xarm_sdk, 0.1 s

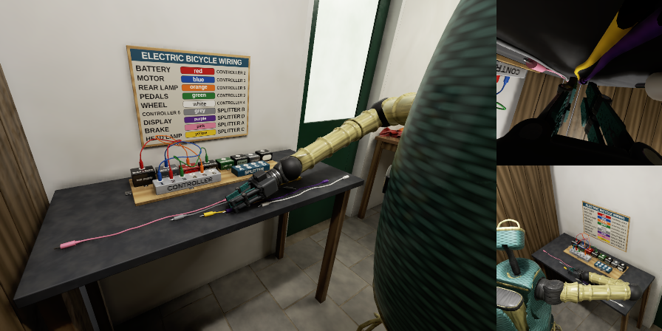R 586 -97 34, 38 86 -34, -92 40 -1, 18. Base. Camera 194 378 408, 54 -75 -37, -80 -59 3
arm.set_servo_cartesian([586.0, -96.8, 34.4, -178.5, 70.3, -112.2])
arm.set_gripper_position(139)
base.move(0.0, 0.0, 0.0)

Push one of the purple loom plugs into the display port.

arm.set_servo_cartesian([585.5, -96.6, 29.2, -178.5, 70.3, -112.3])
